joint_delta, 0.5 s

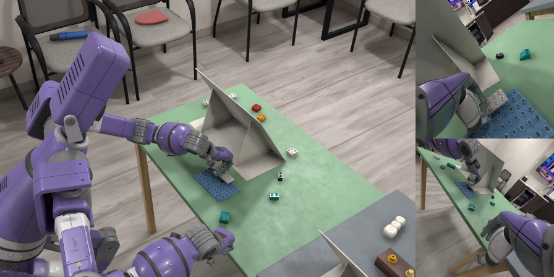R joints 119 95 -84 115 105 -54 -25, 447 -358 831, 0 0 -100, 77 64 0, 36, tips 15 21 124, 24 73 126, 6 72 125, -10 40 66. L joints 89 13 -55 94 15 -101 69, 604 28 752, 1 -1 -100, -95 -31 0, 0, tips 18 -38 106, 19 -51 107, 6 -44 75, -10 -40 66. Torso joints 263. Base. Camera 196 -1059 1913, 23 72 -65, 95 -31 -1

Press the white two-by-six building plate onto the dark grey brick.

R500498500498500499500501t500500500i500500500m500501500r500500499 L492500496494496508501500t500496501i500500501m500500500r500500500 B500500500
